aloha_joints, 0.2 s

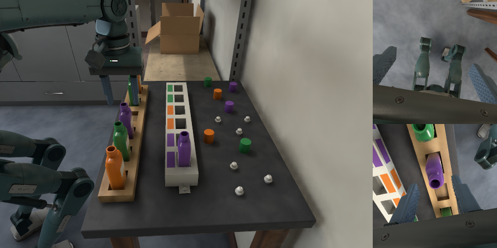R joints 39 123 -36 120 -64 84 -40, 262 -470 130, 0 1 -100, -74 68 0, 50. L joints 151 25 -120 87 -38 97 -130, 398 124 319, 0 0 -100, 0 -100 0, 110. Torso joints 252. Base. Camera 16 -906 420, 59 54 -60, 69 -72 3
[2.632, 0.433, -2.088, 1.511, -0.656, 1.695, -2.264, 1.00, 0.678, 2.150, -0.632, 2.091, -1.114, 1.459, -0.693, 0.45, 0.252, 0.000, 0.000, 0.000]

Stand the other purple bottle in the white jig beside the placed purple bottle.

[2.633, 0.433, -2.088, 1.512, -0.656, 1.695, -2.264, 1.00, 0.672, 2.130, -0.710, 2.126, -1.172, 1.378, -0.678, 0.45, 0.252, 0.000, 0.000, 0.000]
